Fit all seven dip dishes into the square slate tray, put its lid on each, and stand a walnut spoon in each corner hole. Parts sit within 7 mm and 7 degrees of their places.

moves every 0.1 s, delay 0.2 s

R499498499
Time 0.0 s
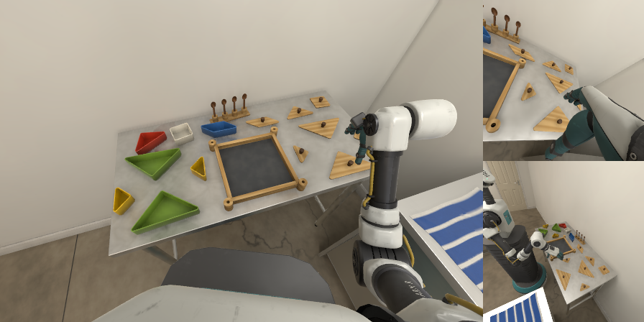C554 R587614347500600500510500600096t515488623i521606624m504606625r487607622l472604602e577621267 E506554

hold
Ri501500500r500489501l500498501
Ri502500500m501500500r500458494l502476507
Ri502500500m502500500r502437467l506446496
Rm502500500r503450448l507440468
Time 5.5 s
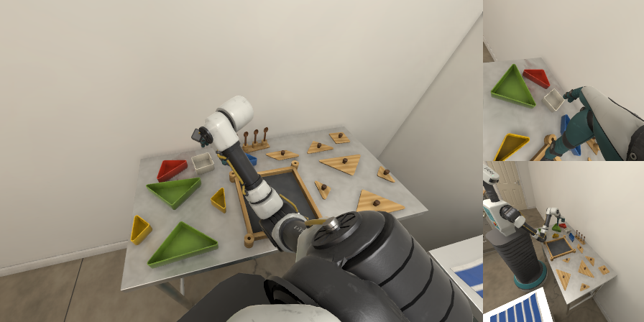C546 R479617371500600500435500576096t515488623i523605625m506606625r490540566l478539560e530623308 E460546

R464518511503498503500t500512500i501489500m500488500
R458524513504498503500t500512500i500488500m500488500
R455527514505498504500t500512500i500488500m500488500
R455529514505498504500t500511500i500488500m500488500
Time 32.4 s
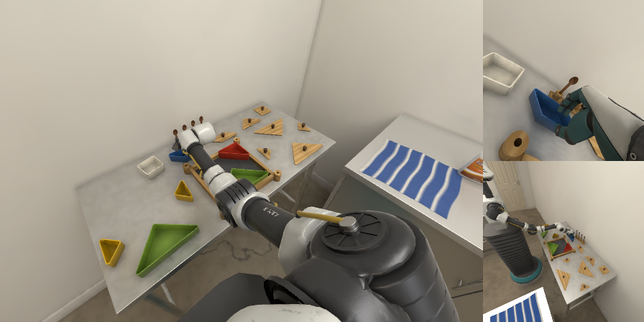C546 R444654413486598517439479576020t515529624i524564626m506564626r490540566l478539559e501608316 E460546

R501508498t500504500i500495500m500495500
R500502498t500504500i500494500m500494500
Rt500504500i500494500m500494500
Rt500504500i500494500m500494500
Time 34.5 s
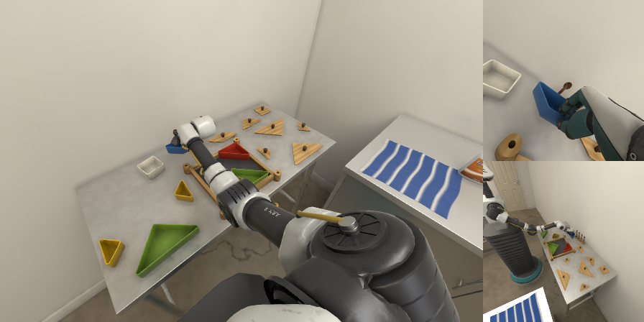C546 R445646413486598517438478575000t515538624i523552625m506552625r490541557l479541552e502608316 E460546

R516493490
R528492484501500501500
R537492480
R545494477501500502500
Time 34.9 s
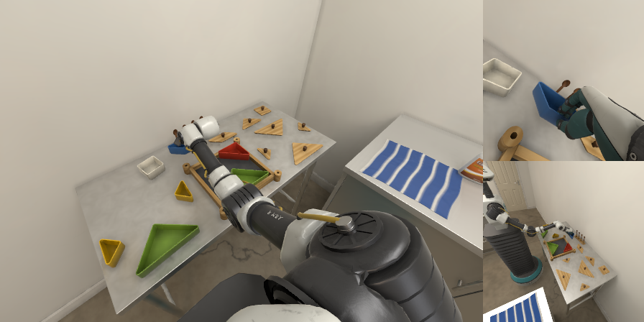C546 R449645411486598517438478575000t515538624i523552625m506552625r490542556l478542551e505611314 E460546

R547496476502500502500
R543498477
R536500479501499501500
R526500484
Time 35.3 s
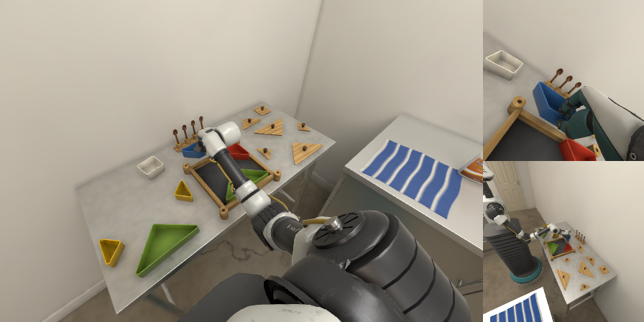C546 R467643402484597520439474575000t515538624i523552625m506552625r490542556l478542551e524622308 E460546

R517500490
R508499495
hold
hold
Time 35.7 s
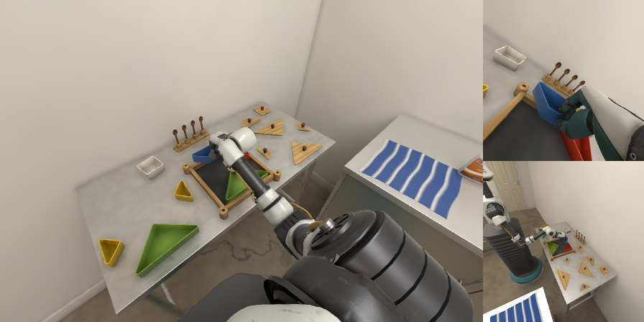C546 R477643397483596520438473574000t515538624i523552625m506552625r490542556l478542551e539626304 E460546

hold
hold
R502502499500500501500
R504505500
R503508499
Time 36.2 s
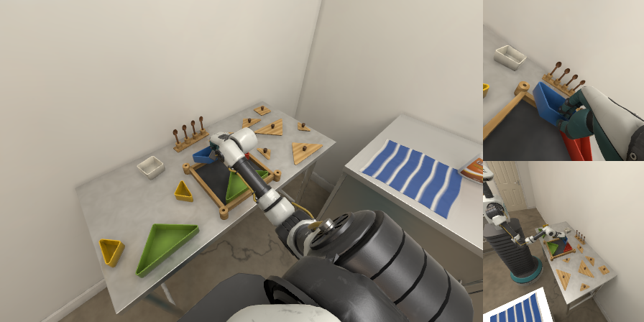C546 R477644396483597520438474574000t515538624i523552625m506552625r490542556l478542551e540626303 E460546

R501509499
R500511498
R500512498
R499514499
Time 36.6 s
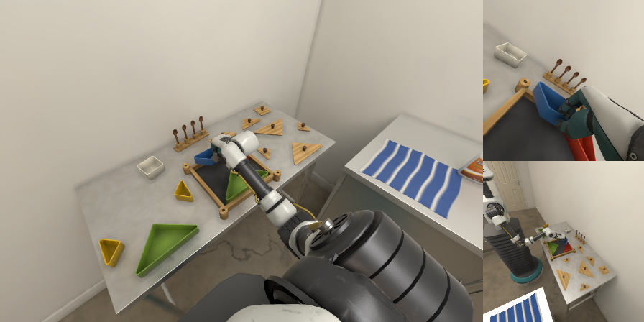C546 R478648397482596520439473574000t515538624i523552625m506552625r490542556l478542551e541626303 E460546

R499515499
R499512500
R499508500
R499505500
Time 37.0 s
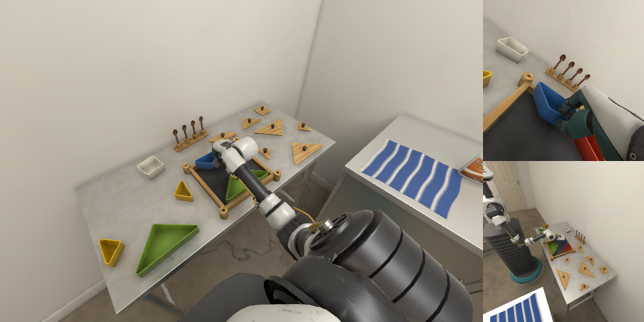C546 R478654397482596520439473574000t515538624i523552625m506552625r490542556l478542551e541627301 E460546

R499504499
hold
Rt501516494r500501500
hold
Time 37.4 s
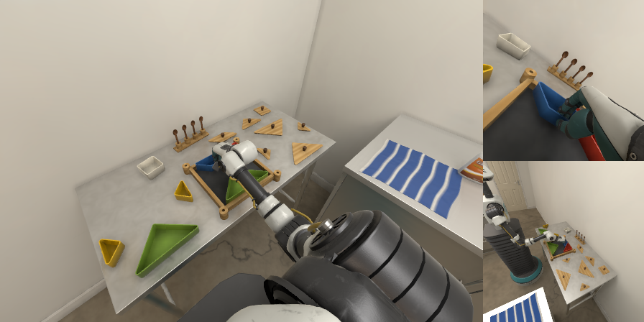C546 R478658397482596520439473574000t515538624i523552625m506552625r490542556l478542551e540627300 E460546

hold
Rt501508497i499496498m500496498
Rt501500500i500499500m500499500r500499500
R500498500t500498500i500502500m500502500
R499497500t500496500i500504500m500504500
R499489499t500494500i501509500m500508500r500499502l500499501
R498479498t500498500i500505500m500504500
R492472498t500492500i500510500m500510500r500499506l501498505
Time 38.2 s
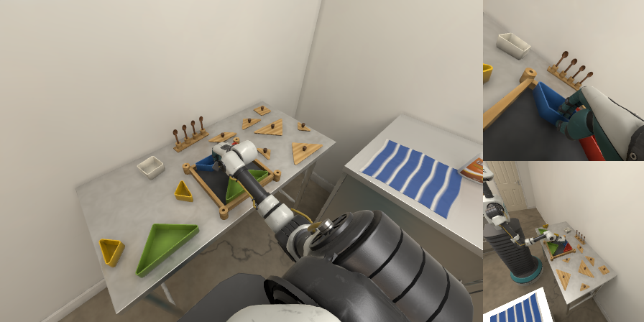C546 R478657397482596520439473574004t515536624i523554626m506554625r490542556l478542551e539627301 E460546

R482472496500499500500t500495501m500507500r500499504l501499504
R464481494500497500500t500496500
R449492492500495500500r500500502l500500502
R440498491500495499500
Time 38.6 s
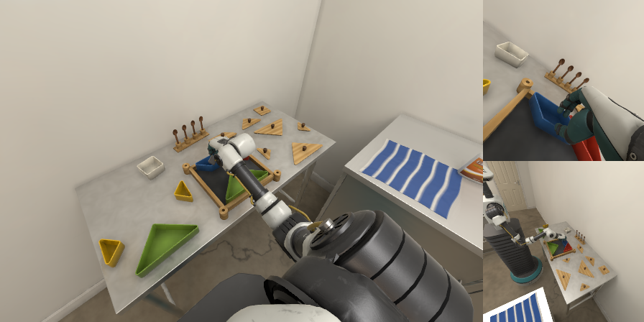C546 R474648397482596520438473574021t515529624i524565626m506564625r490541561l479540555e537627302 E460546

R439499491500495499500r500500502l500500502
R440500491500495500500r500500502l500500502
R441501491501495500500r500500502
R441502491501495500500r500500502
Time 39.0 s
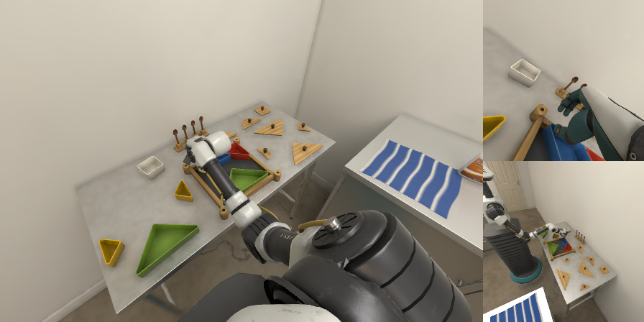C546 R451647394482597518433474570024t515528624i524567626m506566626r490540563l478540557e515625301 E460546

R441503490501495500500l501500501
R446504491500495500500
R454505492500496500500l500499501
R468505494501497500500
